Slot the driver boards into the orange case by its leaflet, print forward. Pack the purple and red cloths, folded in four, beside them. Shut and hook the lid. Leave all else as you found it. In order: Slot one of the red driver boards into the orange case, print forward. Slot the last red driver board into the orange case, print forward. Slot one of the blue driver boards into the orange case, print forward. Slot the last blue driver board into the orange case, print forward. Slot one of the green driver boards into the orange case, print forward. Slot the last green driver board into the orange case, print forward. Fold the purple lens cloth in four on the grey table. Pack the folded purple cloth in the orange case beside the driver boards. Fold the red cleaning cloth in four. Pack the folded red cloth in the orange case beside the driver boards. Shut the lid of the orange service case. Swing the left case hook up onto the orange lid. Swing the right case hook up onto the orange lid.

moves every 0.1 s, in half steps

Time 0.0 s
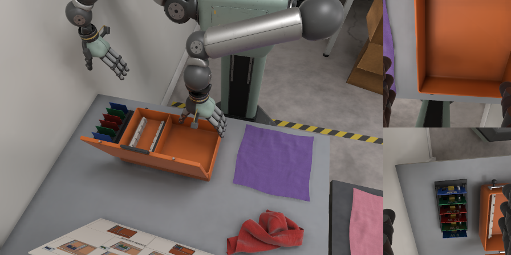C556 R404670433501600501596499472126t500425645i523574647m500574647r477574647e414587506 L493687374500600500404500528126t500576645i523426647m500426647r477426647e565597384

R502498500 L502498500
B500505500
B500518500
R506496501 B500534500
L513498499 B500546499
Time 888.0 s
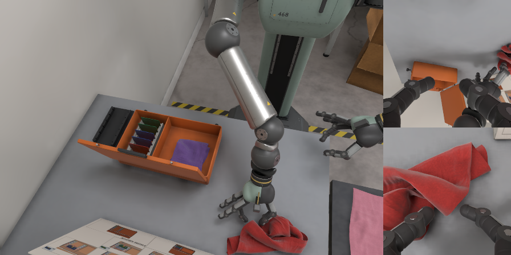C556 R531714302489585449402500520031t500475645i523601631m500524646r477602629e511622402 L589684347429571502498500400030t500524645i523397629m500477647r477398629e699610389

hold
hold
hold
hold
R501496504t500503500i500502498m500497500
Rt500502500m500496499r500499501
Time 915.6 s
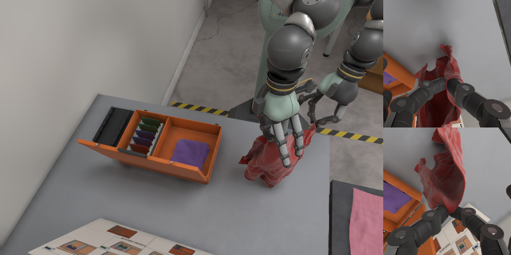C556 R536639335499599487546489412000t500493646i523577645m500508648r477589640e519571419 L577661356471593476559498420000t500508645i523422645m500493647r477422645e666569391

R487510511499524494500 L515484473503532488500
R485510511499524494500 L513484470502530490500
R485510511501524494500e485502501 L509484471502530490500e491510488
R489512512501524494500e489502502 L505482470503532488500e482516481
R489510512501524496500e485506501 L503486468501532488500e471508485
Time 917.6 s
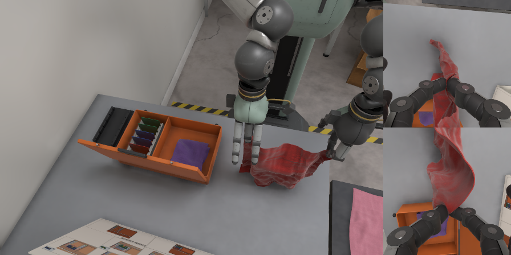C556 R526650342504599489475490404000t500493646i523577645m500508648r477589640e499575422 L574651326492600495472493404000t500508645i523422645m500493647r477422645e634572385

hold
R501498504
hold
hold
hold
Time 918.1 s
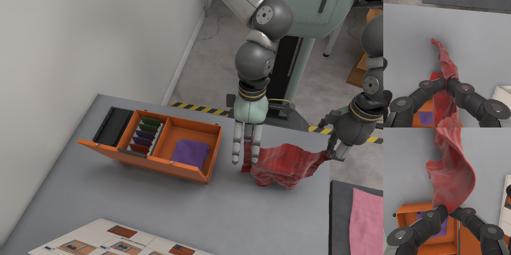C556 R526650342504599489476490404000t500493646i523577645m500508648r477589640e499575422 L575651326492600495472493404000t500508645i523422645m500493647r477422645e634571385

hold
hold
hold
hold
hold
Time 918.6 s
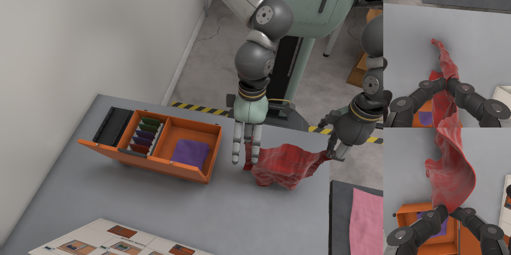C556 R526650342504599489476490404000t500493646i523577645m500508648r477589640e499575422 L575651326492600495472493404000t500508645i523422645m500493647r477422645e634571385

hold
hold
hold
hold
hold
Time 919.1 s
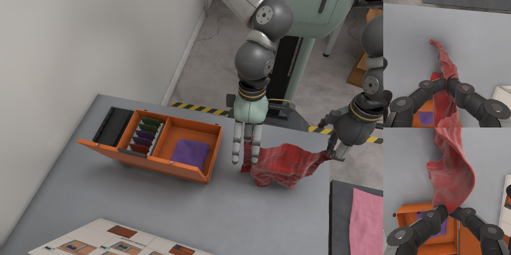C556 R526650342504599489476490404000t500493646i523577645m500508648r477589640e499575422 L575651326492600495472493404000t500508645i523422645m500493647r477422645e634571385

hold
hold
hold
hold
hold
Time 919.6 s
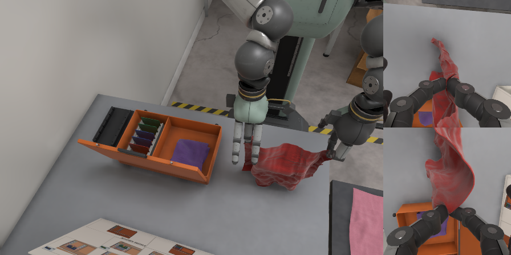C556 R526650342504599489476490404000t500493646i523577645m500508648r477589640e499575422 L575651326492600495472493404000t500508645i523422645m500493647r477422645e634571385

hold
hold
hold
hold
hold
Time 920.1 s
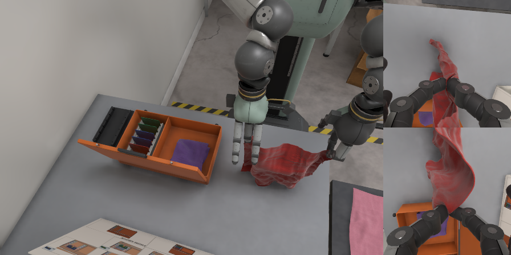C556 R526650342504599489476490404000t500493646i523577645m500508648r477589640e499575422 L575651326492600495472493404000t500508645i523422645m500493647r477422645e634571385

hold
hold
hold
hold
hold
R497498503 L504498501
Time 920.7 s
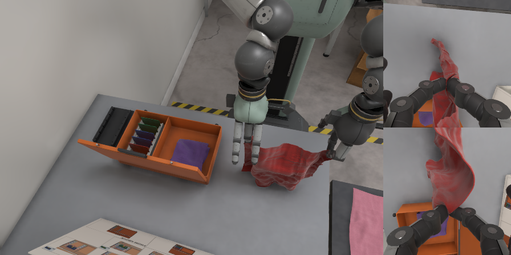C556 R526650342504599489476490404000t500493646i523577645m500508648r477589640e499575422 L575651326492600495472493404000t500508645i523422645m500493647r477422645e634571385

R495498505 L508498500
R493498504 L512498501
R493498504 L512498501
R495498505 L510498500
R495498505 L508498500
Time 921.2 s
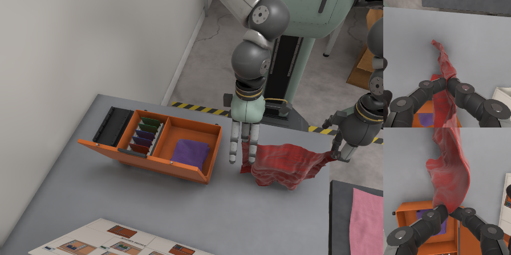C556 R524650342504599489476490404000t500493646i523577645m500508648r477589640e498575423 L577651325492600495472493404000t500508645i523422645m500493647r477422645e636571385

L506498501
hold
hold
hold
hold
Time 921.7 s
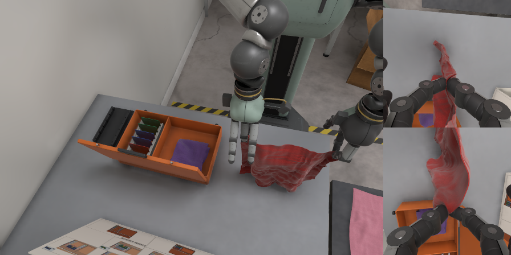C556 R524650342504599489476490404000t500493646i523577645m500508648r477589640e498575423 L578651325492600495472493404000t500508645i523422645m500493647r477422645e636571385

R497498503 L506498501
R495496505 L510496500
R495494505 L513494499
R497494505 L510494500
L508496502
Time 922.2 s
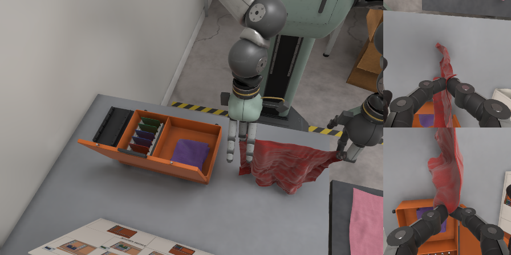C556 R523649343504599489476490404000t500493646i523577645m500508648r477589640e497575423 L580650324492600495472493404000t500508645i523422645m500493647r477422645e638571385

R499498504
L501498502
L500498502
hold
hold
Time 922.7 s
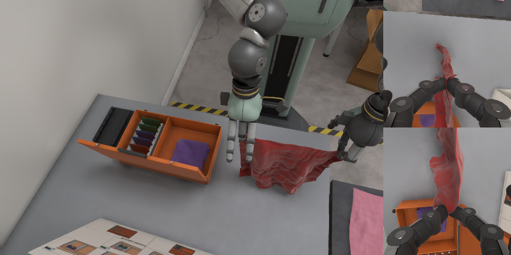C556 R522649343504599489476490404000t500493646i523577645m500508648r477589640e497575423 L580650324492600495472493404000t500508645i523422645m500493647r477422645e638571385

hold
hold
hold
hold
hold
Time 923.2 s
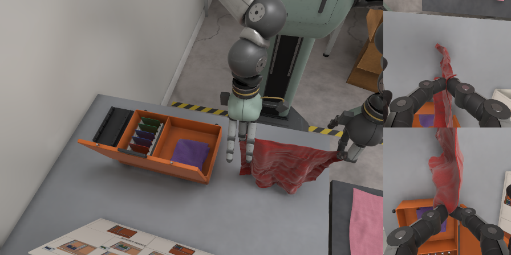C556 R522649343504599489476490404000t500493646i523577645m500508648r477589640e497575423 L580650324492600495472493404000t500508645i523422645m500493647r477422645e638571385

hold
hold
hold
hold
R499498498 L499498498
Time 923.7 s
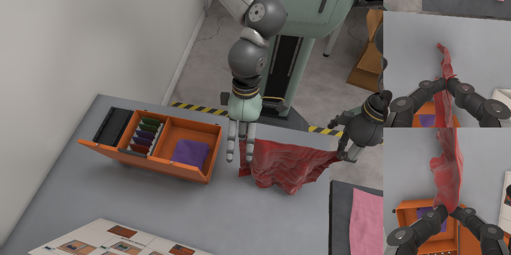C556 R522649343504599489476490404000t500493646i523577645m500508648r477589640e497575423 L580650324492600495472493404000t500508645i523422645m500493647r477422645e638571385

R496498493498502501500 L496498493
R491498486 L491500484498500501500
R487500478 L489500477
R484500472498500501500 L484500472496500501500
R483502469496500501500 L481500469493500503500e464526486
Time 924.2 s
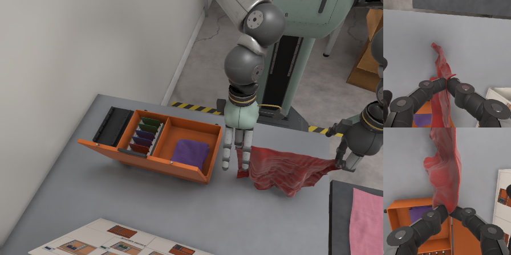C556 R519650336503599487475488404000t500493646i523577645m500508648r477589640e501576421 L577650317491599493472491404000t500508645i523422645m500493647r477422645e633573384

R482504473494500501500 L482504473493500503500
R482506479 L484508480493500503500
R487510493496500501500 L489512493
R492518506 L494518509496500501500
R499530522498500501500 L499528522
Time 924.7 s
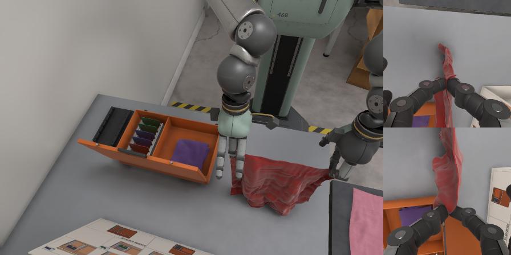C556 R516653333502599484475485404000t500493646i523577645m500508648r477589640e500579419 L573654314489599488472486405000t500508645i523422645m500493647r477422645e631577381

R502536533 L502536533
R508534537 L506534536
R510528537e470504514 L510526537
R513522540e474500514 L513522540
R515518542e474502514 L515518542
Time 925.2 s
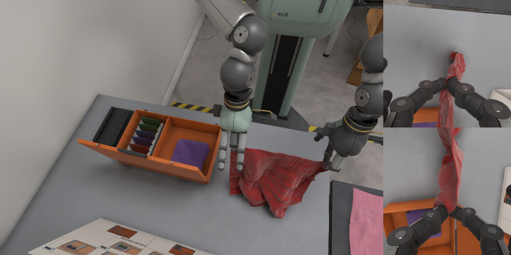C556 R518662343502599483475484404000t500493646i523577645m500508648r477589640e489580424 L575662324489599488472486405000t500508645i523422645m500493647r477422645e640578380

R514520544500500498500 L512518544
R513520542 L513520542
R511524540502500499500 L512524538502500499500
R512526538504500499500 L512526538504500499500
R510528535504500499500 L512528536504500499500
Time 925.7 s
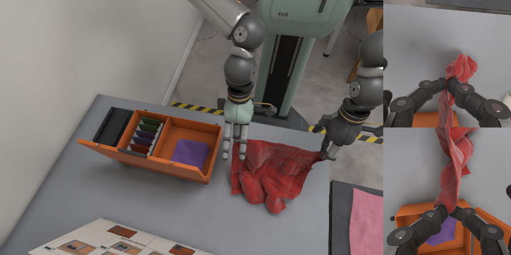C556 R521668353502599485475486404000t500493646i523577645m500508648r477589640e482582427 L578669334490599490472487405000t500508645i523422645m500493647r477422645e648579379

R511528533504500499500 L513528534504500499500
R510530535504500499500 L511530533504500499500
R510530535e489512502 L510530535504502499500
R511530533502500499500e491510502 L510530535504500499500
R511528533505500497500 L511528533504500499500
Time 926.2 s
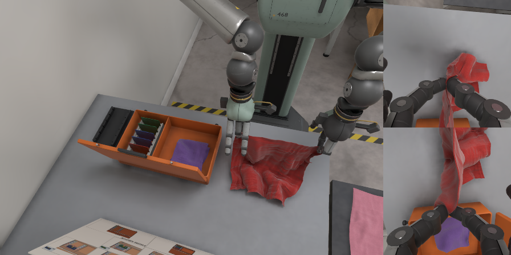C556 R523677362503599488475489404000t500493646i523577645m500508648r477589640e479585428 L581678343491599494472491404000t500508645i523422645m500493647r477422645e652583378

R510528535505500497500 L511528533504500499500
R510530535505500497500 L511528533507500497500
R511528533504500499500 L511528533507500497500
R511526531504500499500 L509526533507500497500
R509524531504500499500 L509524531
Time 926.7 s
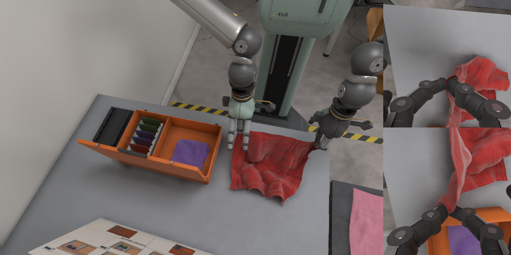C556 R526685371505600492475494403000t500493646i523577645m500508648r477589640e475589429 L584685352493600499472497404000t500508645i523422645m500493647r477422645e655586376

R508520527504500499500 L509520525504500499500e499508496
R508516520504500499500 L508516520e499504498
R507512516 L505512515502500499500
R504508511 L504508511
R502504509 L502504509502500500500
